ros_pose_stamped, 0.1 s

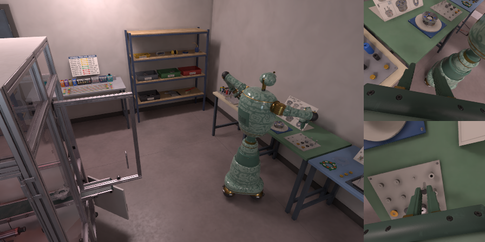R 508 -201 965, 0 0 -100, 100 -3 0, 12. L 184 463 1078, 38 -66 -65, -86 -51 0, 40. Base. Camera -1528 -1557 2198, 35 80 -49, 92 -40 0
right_pose: {position: {x: 0.5075, y: -0.2011, z: 0.9645}, orientation: {x: 0.716, y: 0.698, z: -0.001, w: 0.001}}
right_gripper: {position: 0.0122}
left_pose: {position: {x: 0.1839, y: 0.4628, z: 1.0784}, orientation: {x: 0.787, y: -0.451, z: 0.364, w: 0.210}}
left_gripper: {position: 0.0399}
base: {forward: 0.0000, left: 0.0000, turn_left: 0.000}

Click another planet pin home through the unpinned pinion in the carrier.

right_pose: {position: {x: 0.4891, y: -0.1514, z: 0.9731}, orientation: {x: 0.716, y: 0.698, z: -0.001, w: -0.001}}
right_gripper: {position: 0.0002}
left_pose: {position: {x: 0.1836, y: 0.4629, z: 1.0785}, orientation: {x: 0.787, y: -0.451, z: 0.364, w: 0.210}}
